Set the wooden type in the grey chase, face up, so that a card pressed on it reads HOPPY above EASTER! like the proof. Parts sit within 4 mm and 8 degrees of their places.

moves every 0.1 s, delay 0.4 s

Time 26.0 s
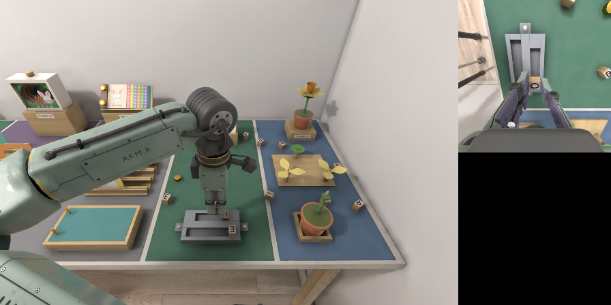C541 R493613329500600500501500600022e420563277

R500503500
hold
hold
hold
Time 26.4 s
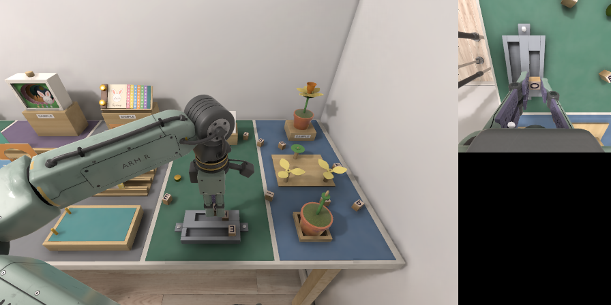C541 R493615329500600500501500600022e420565277

R500505500
R500510500
R501512500
R501511500
R502509500
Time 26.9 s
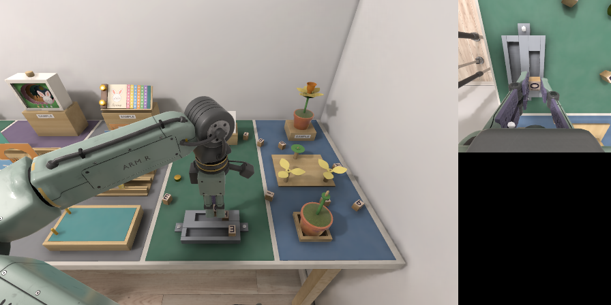C541 R493616329500600500501500600022e419565277

R502507500
R502505500
R502503500
hold
